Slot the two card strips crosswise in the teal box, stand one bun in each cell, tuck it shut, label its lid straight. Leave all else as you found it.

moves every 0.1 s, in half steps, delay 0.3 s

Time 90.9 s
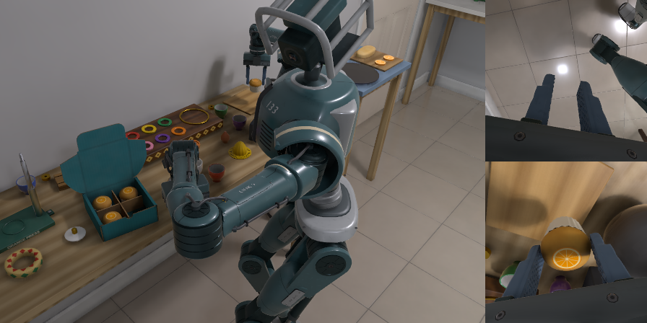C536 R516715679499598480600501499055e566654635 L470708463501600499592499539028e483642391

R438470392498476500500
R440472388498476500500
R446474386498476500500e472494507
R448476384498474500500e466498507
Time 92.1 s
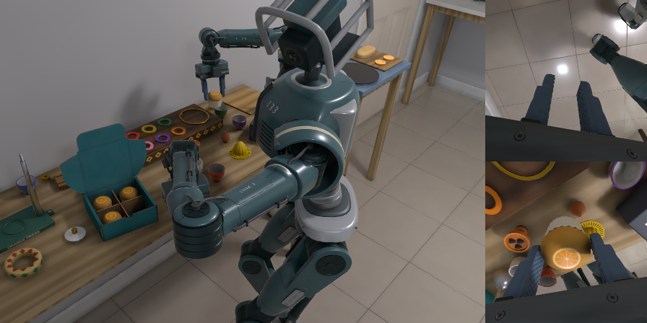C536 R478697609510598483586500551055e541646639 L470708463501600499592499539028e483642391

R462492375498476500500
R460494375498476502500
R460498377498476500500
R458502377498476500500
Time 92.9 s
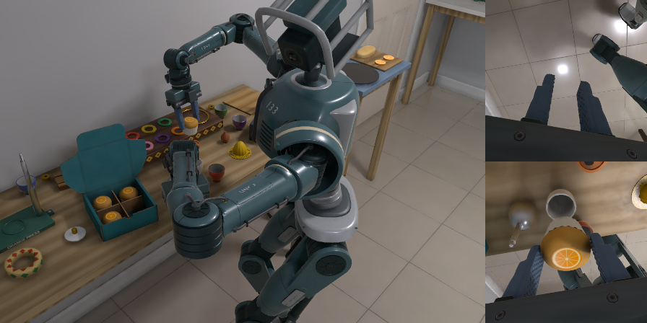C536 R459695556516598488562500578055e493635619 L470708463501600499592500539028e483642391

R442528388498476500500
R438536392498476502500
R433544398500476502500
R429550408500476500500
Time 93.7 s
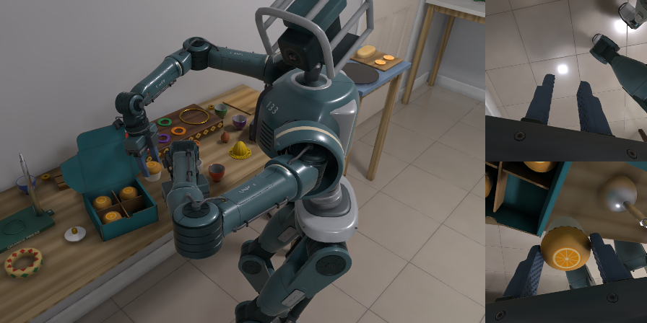C536 R433708511520598494530500595055e466644571 L470708463501600499592499539028e483642391

R482512493500496502500
hold
hold
hold
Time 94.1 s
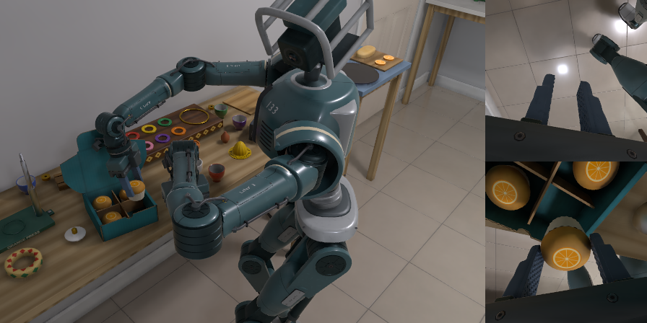C536 R425715503520598496522500598055e465649558 L470708463501600499592499539028e483642391

R500506500
R500512500
R500524498
R502534498
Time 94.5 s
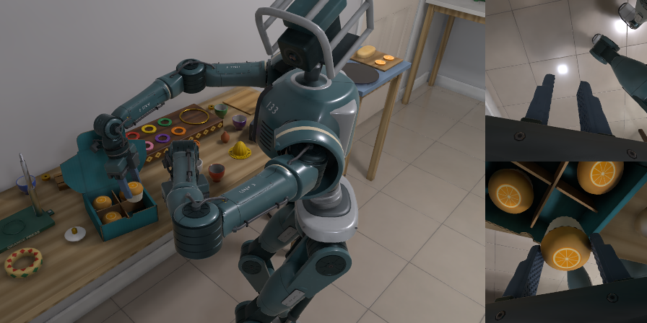C536 R424715503520598496521500598055e465649559 L470708463501600499592499539028e483642391

R504542498
R504544500
R504542500
R504538498
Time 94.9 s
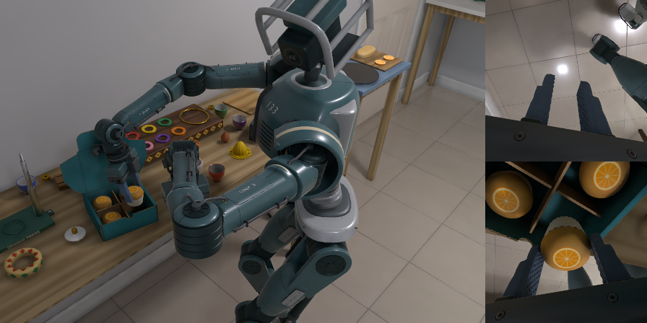C536 R425721503520598496521500598055e465653558 L470708463501600499592499539028e483642391

R504534498
R504530498
R502524500
R502518500
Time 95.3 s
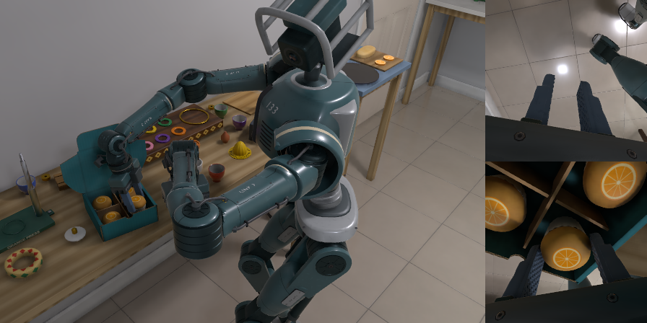C536 R426730503520598496521500598055e466658556 L470708463501600499592499539028e483642391

R502510500
R502506500500500500505
R500502500
hold
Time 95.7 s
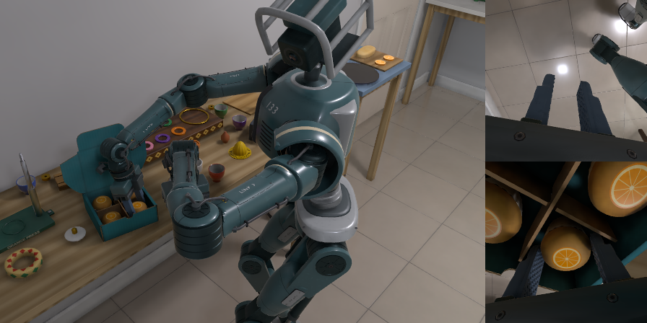C536 R426735503520598496521500598055e466660556 L470708463501600499592499539028e483642391

hold
hold
hold
hold
hold
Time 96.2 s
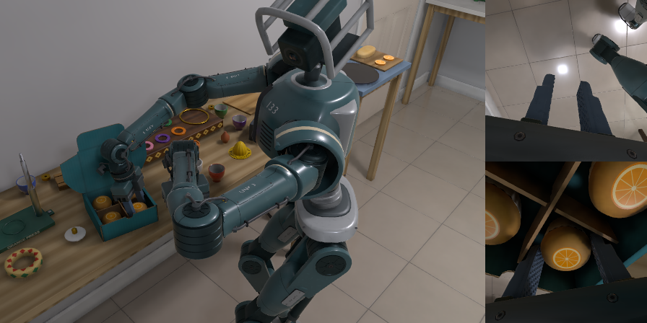C536 R426735503520598496521500598060e466660556 L470708463501600499592499539028e483642391

R500494500
R498488500
R496478502
R494468502
R488452504
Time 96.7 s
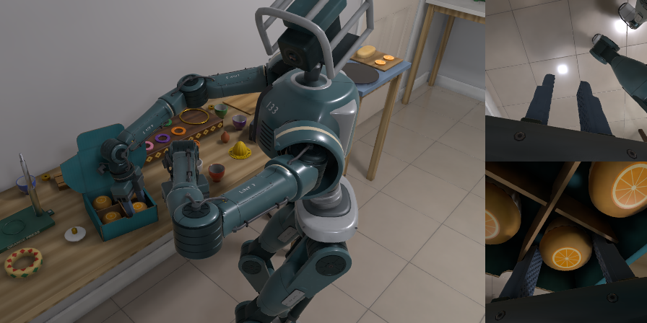C536 R426734503519598496521500598060e466660556 L470708463501600499592499539028e483642391

R484442507500496502500
R492438510500488504500
R507442516500480506500
R525450523498470510500e498452550 Le500498500
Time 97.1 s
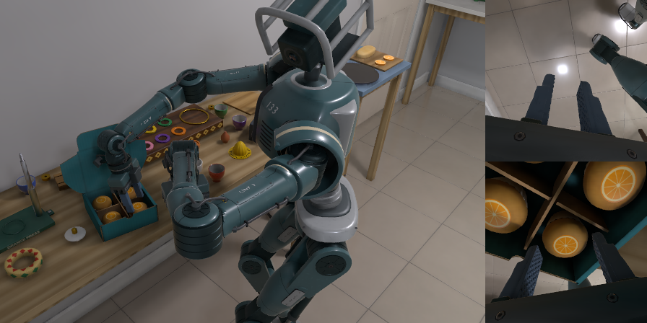C536 R424725504519598496520500598060e465654557 L470708463501600499592499539028e483642391

R541458527498460512500
R547468526500460512500
R543478523500466510500
R531484515500474506500
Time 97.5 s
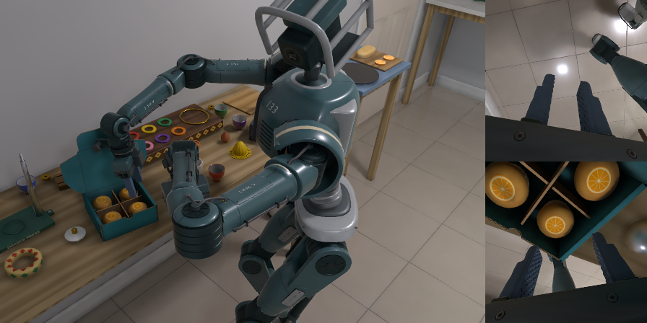C536 R429713508512599499499501600060e465645567 L470708463501600499592499539028e483641391

R520490509500484504500
R510494504
R504498502500498500500
R500500500
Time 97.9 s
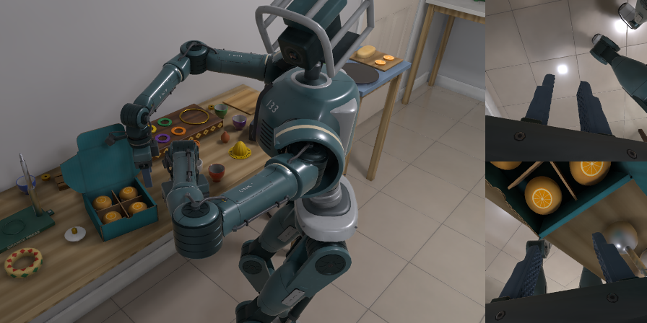C536 R436710511506600501479500598060e466640575 L470708463501600499592499539028e483642391

hold
hold
hold
hold
hold
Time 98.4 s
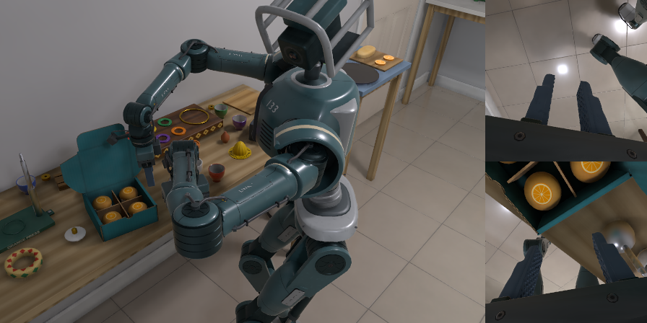C536 R436710511506600501478500598060e467640575 L470708463501600499592499539028e483642391

hold
B500501499
B500503496
R500500498 B500507492
B500511487
B500515483
B500518479
B500521475
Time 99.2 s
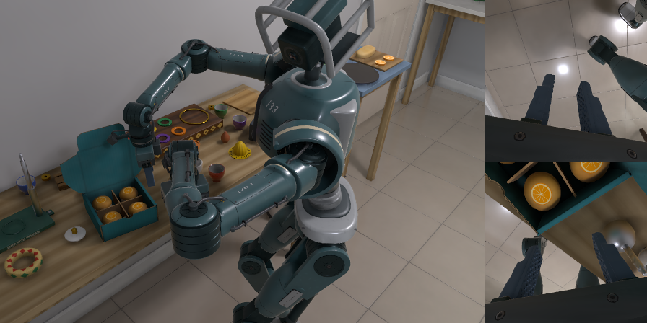C536 R436710511506600501480500598060e468640574 L470708463501600499593499538028e480642390

B500523472
B500526468
B500529465
B500532462
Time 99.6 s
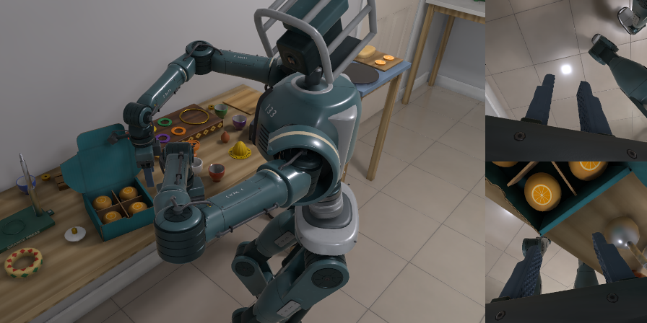C536 R437710511507600501486500599060e473640572 L467708460501600499595499531028e472642387

B500534460
B501536457
B501537456
B501538455
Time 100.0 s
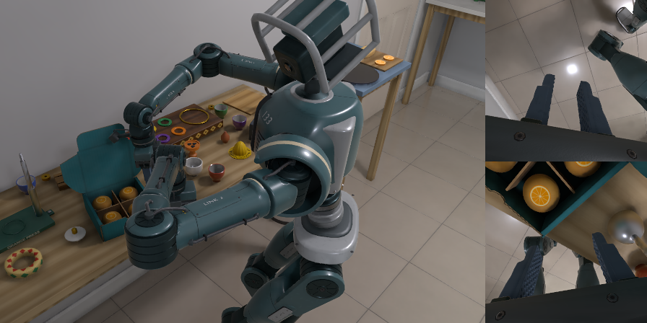C536 R437710510507600500497500600060e480640567 L462708457501600499598499521028e458642383

B500539454
B500539453
B501539453
B501539453
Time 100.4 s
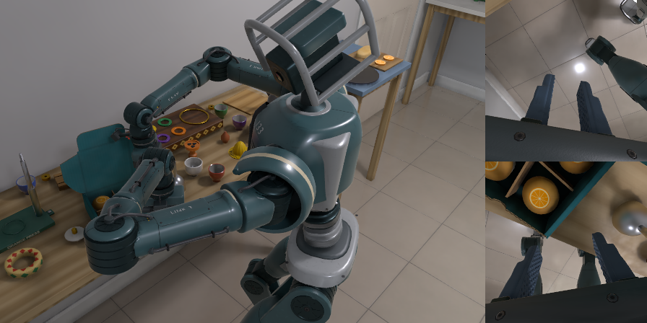C536 R438710509506600499510500599060e488640560 L455708453501600499600499508028e441641380

B501539453
B501538455
B501536456
B500534459
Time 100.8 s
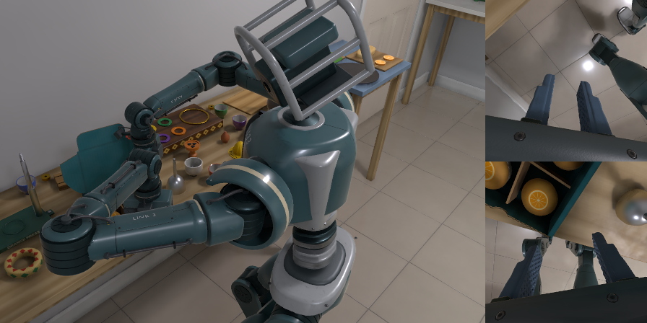C536 R438710509506600498524500597060e495640551 L447708451501600499600499494028e424642380

B500533460
B500531463
B500528466
B500525470
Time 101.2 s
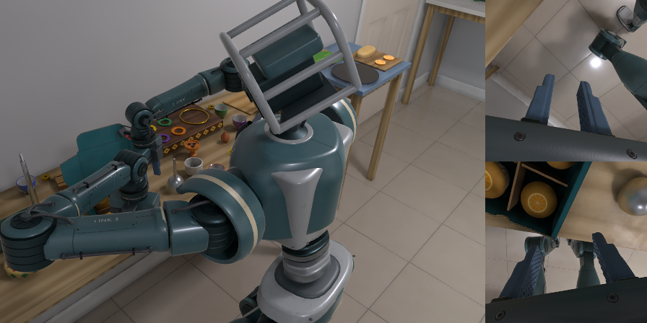C536 R438710508506600497537500593060e500640543 L440708449500600499598499481028e408642383

B500523473
B500520477
B500516480
B500513484
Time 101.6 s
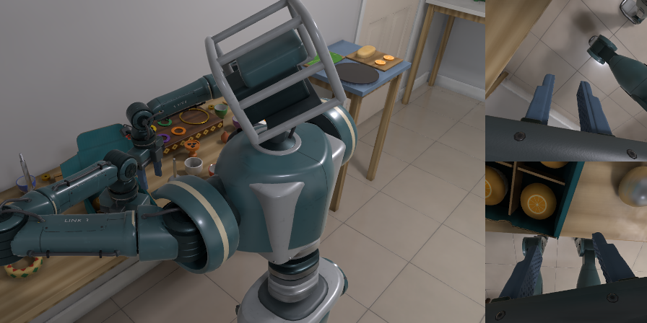C536 R439710507506600497546500589060e503640537 L434708449500600499596499471028e396642385

B500509489
B500505494
hold
hold
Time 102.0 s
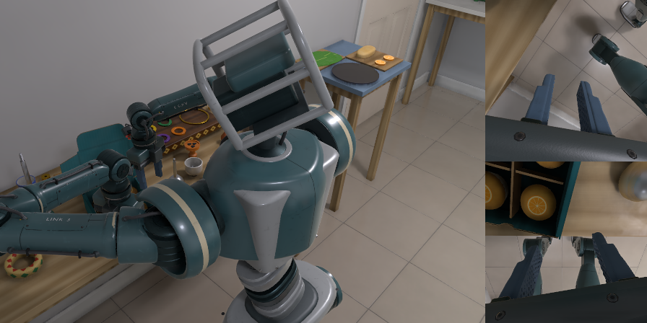C536 R439710507506600496550500586060e505640533 L431708449500600499594499466028e390642387

hold
hold
R500500504498506500500 L490496508502504500500
R502498510496514500500 L479488521502508498500
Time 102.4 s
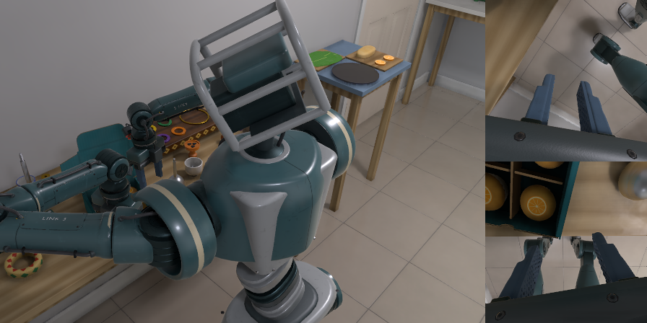C536 R439710507506600496551500586060e505640533 L431708449500600499594499465028e390642388

R505496518494524500500 L459478537504514496500
R505496524492534498497 L444470554506518494496
R505496530490544498500 L428464568508524494500
R507494534488550500497 L416458577510528494500
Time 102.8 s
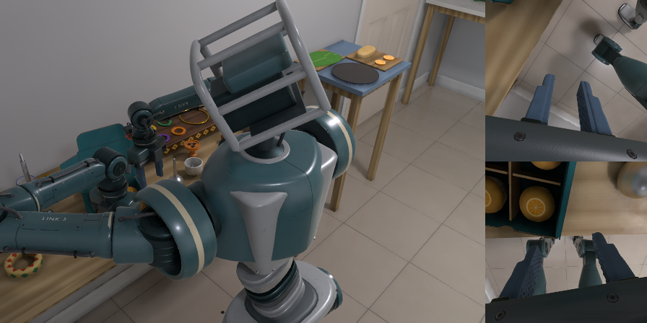C536 R439709508505600494557502582060e507641534 L427706452501600500592499461028e390641388

R509494536486554500500 L413456579512530492500e501486536
R509494536486554498497 L415456581512530492500
R507494536486554498500 L415458583512530494500
R507494536488552500497 L415464585510530494500
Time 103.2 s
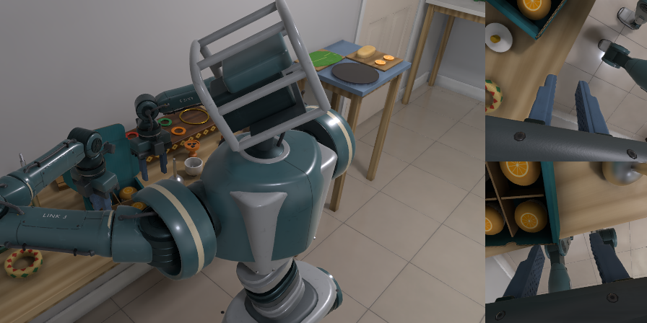C536 R441708515501599485581508558054e513642538 L412698467507600506584497445024e390639393

R507494536488552500500e535496517 L419472585510528494500
R507494536486550498497 L425480584510528494500
R505494538488552498500 L435488578510526494500
R503494538488554498497 L446496568508520496500
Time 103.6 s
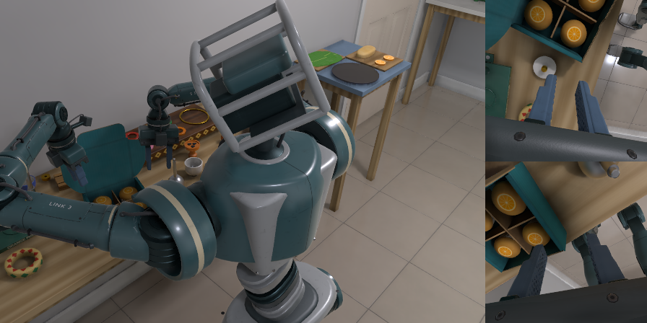C536 R443707523493597476597512521048e521643542 L393690486515598511569497428024e392639408

R501492538488552500500 L464500547506514498500
R499492538486552500497 L481500527504508500500
R493490536486552500500 L492502510
R485488536488554500497 L496502502
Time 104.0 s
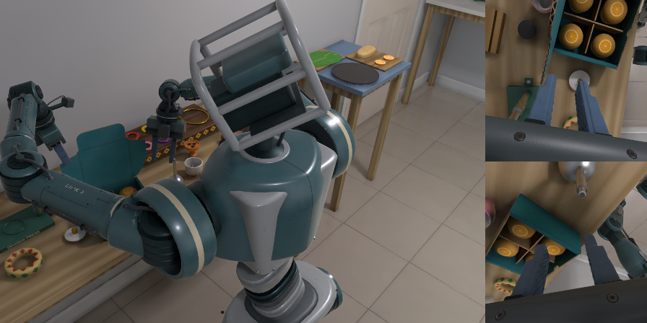C536 R444705531483594471597512481042e528643545 L380687502521597514556499417024e399640428

R479488531488554498500
R473488525486552498497
R469488517488548500500
R468490511490542500497
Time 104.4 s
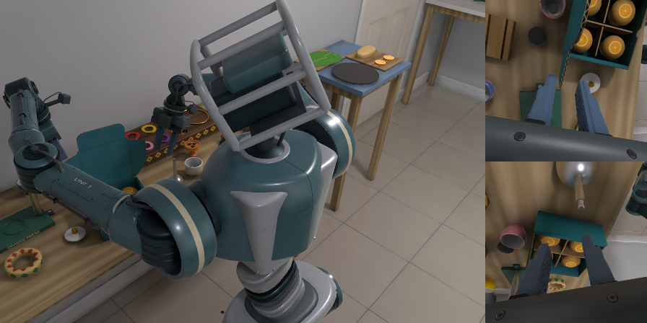C536 R442703539471591471582509444036e532644546 L379687504522597515554501416024e400640430

R476494507494530498500e492490496 L500500500
R486496502496518498497e492486496
R492496500498508500500e498494498 Le500496502
R498500500500502500497
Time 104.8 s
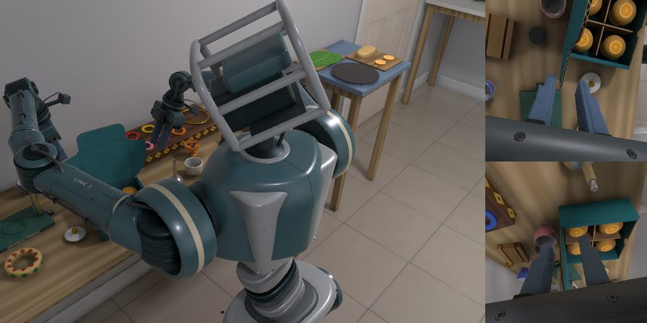C536 R436701542461589474559502419030e530643545 L379687505521597515554501416024e400640430

hold
R500502500500500500500
hold
R498502498 L500504502
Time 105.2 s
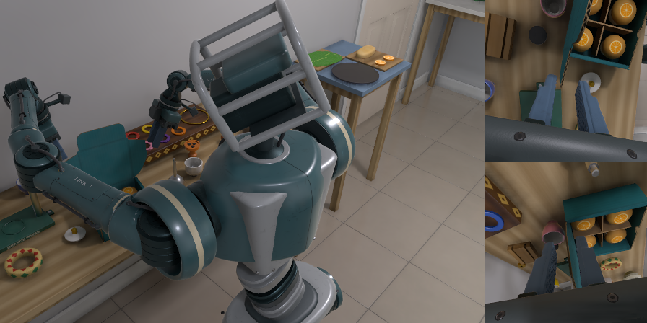C536 R435700543460588476554501416024e530642545 L379687505521597515554501416024e401640430

R496504496 L500508502
R490508494 L500514504
R484512491500502500500 L500520506
R482516487 L502524506498500498500
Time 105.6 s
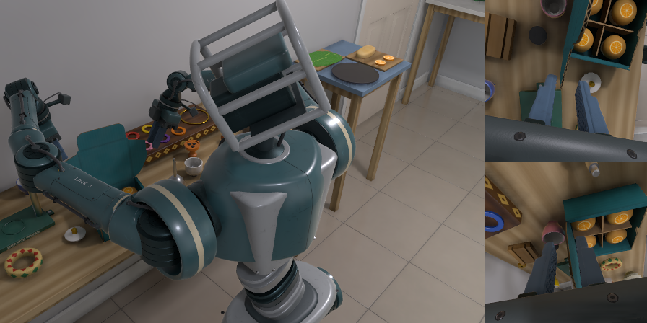C536 R434701542460588475554501416024e529642545 L379688505521597515554501416024e401640430

R479516485 L504526506
R480514487 L504524506
R484512489 L504520504
R490508492 L502514502
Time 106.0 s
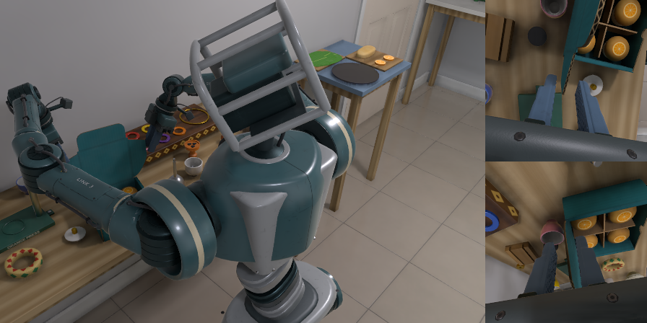C536 R430704540460588476554501416024e525644544 L379693506522597514555499416024e402642432

R492506496 L502508500
R496502498
hold
hold
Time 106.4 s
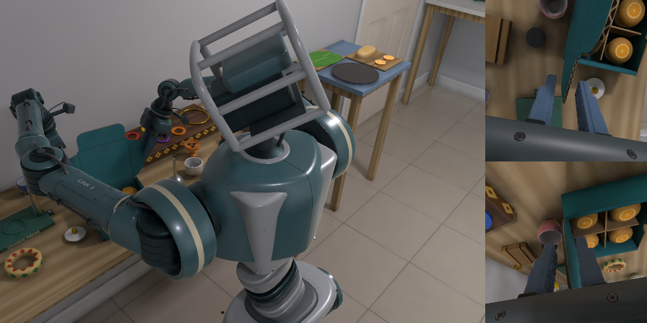C536 R428706538460588476554501416024e523645543 L380696507522597514554499416024e402644432

R500500500498500500476 L500500500500500500476
hold
hold
hold
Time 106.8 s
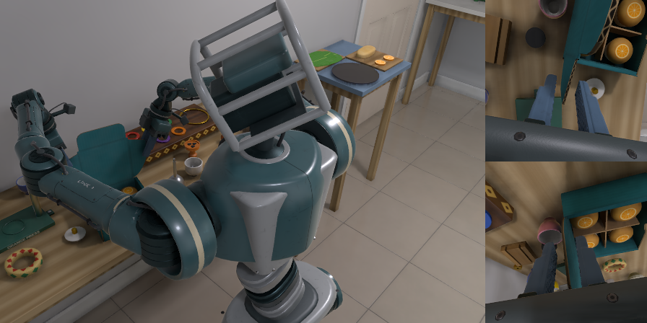C536 R427706538460588475554501416018e522645543 L380696507522597514554499416018e402644432

hold
hold
R500500498502504500500 L500500500500496502500
R502500496502508500500 L502500498500490502500
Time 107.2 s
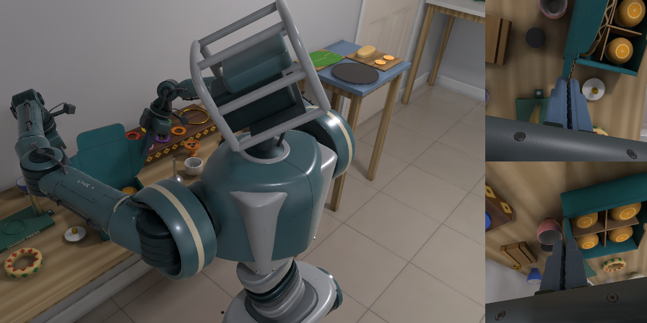C536 R427706538460588475554500416002e522645543 L380696507522597514555500416002e402644432

R504500492502516500500 L504500496502482502500
R506500490502524500500 L506500492502476502500
R506500488504532502500 L508500490502470502500
R506502486504536502500 L508500490502464502500e483488455
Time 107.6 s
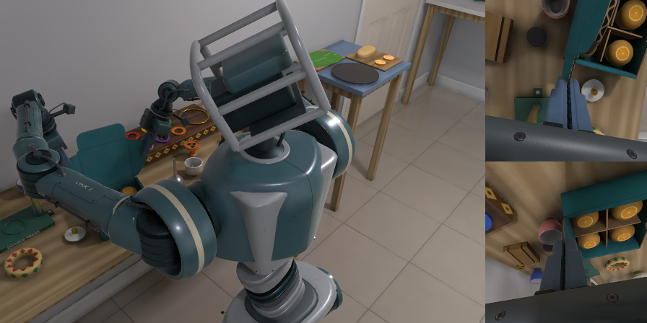C536 R428706537458588478548501412002e524644543 L380696506521596516560501420002e400644429

R505502484502536502500 L510500490502462502500e485486456
R505502484502536502500 L510500490502462502500
R505502484502538502500 L512500492502462502500
R503502484504540502500e486460488 L512502492504462502500
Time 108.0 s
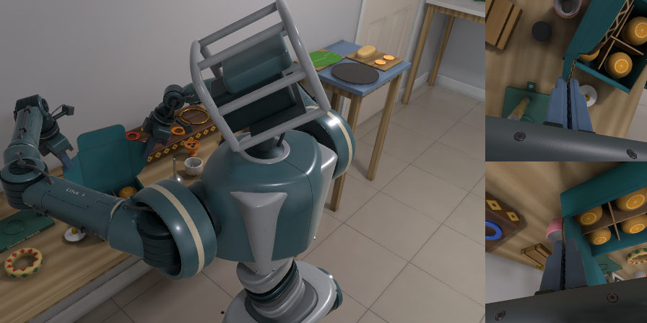C536 R429706534452587491525504403002e527638544 L382696504515596523578503437002e395643419

R501502484504538502500 L512502492504462502500
R502504486502538502500 L512502494502462500500
R502504486502538504500 L512500496502462500500
R500504486502538504500 L512502496504462500500
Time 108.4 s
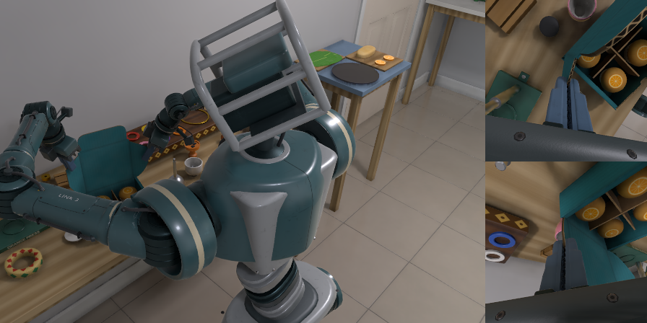C536 R430706531449586506497506400002e525631542 L385697502507595530592505461002e393642411

R497504484502538504500 L512502494504462500500
R497504484502538504500 L512502494504462500500
R497504484502538506500 L514502494506462500500
R497506484504538506500 L514502496506462502500e500486490
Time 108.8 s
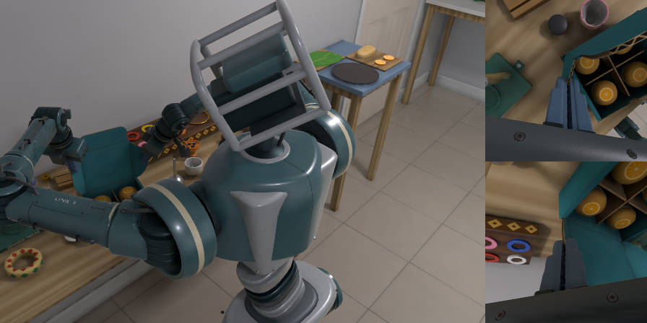C536 R429707527450584521470506405002e520630540 L388697500499594534599506488002e392641407

R497506484504536508500 L514504494508462502500
R497506482504536510500e459508477 L514504494510464500500
R495506482504536510500 L514504494510464500500
R493506484504536510500 L514504496510462500500
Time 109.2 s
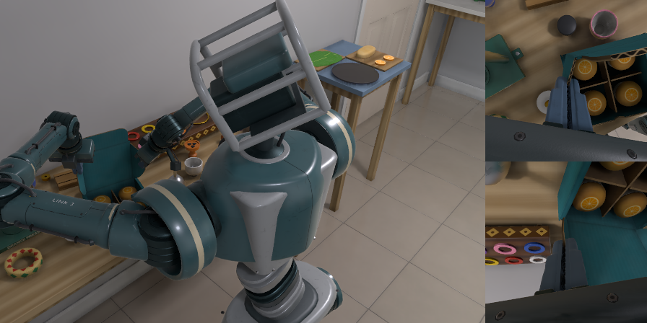C536 R429707524453580537445506417002e513632537 L391698499488592538599506516002e391640404

R496508486504536512500 L516506497512462500500
R496508486504534512500 L516506497512464500500
R495508484506532514500 L514508494514468502500
R497510484509526516500 L514512492518474503500
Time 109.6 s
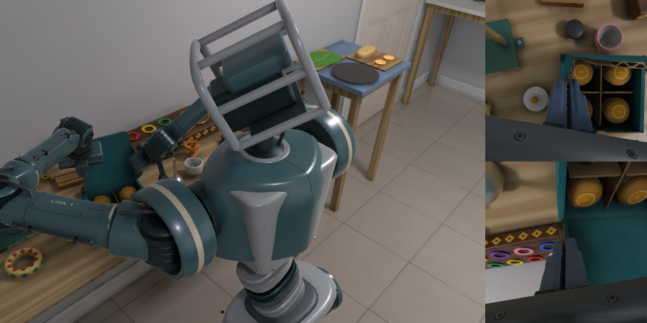C536 R428709521459575551424503435002e504635532 L394699498478588541591503542002e391640403

R501514484515518518500 L514516486520482507500
R506518486519512517500e469520471 L515520481524488513500
R508522488525502517500e473520473 L513524478525498519500
R512524488527494515500e475522473 L511526476523506523514
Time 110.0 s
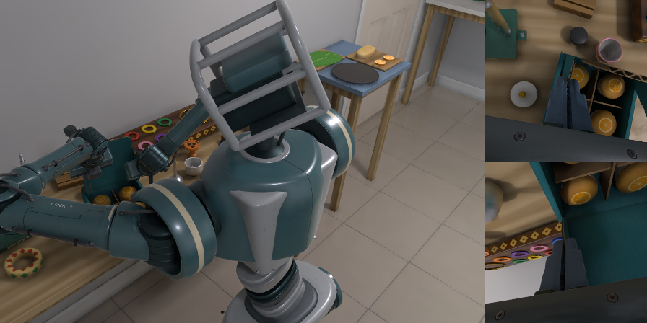C536 R427711517462566565413498450002e497640526 L398701496468582548581498558002e391643401

R512522490526488511500 L509526478519510523500
R510518492524488507500 L507522484515512522500
R508514496516490505500 L506516488511510516500
R506510498512492504500 L504510488506508512500
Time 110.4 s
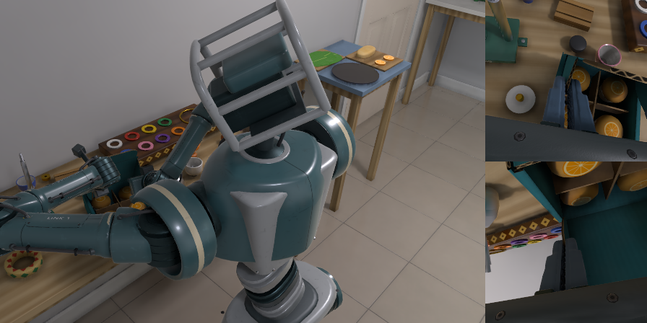C536 R429715515453547575415500448002e491645521 L400706491459567562583499556014e390650392

L508500488
R502504500 L507490484498504502500
L505478478494510502500e501474474
L501472470486518504500
